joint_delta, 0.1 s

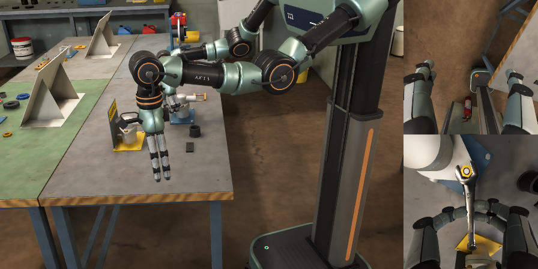R joints 16 29 66 30 -87 -120, 474 -461 67, -3 4 -100, -31 95 5, 8, tips 0 -14 128, 12 12 130, -12 11 129. L joints 52 0 53 0 -104 90, 657 237 258, 0 0 -100, 0 -100 0, 126, tips 0 75 145, 12 -74 147, -12 -74 147. Torso joints 851. Base. Camera 769 1051 745, -25 -85 -46, -95 30 -4

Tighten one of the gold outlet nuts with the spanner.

R499501502501499501492t500511494i500490495m500490494 B500500500
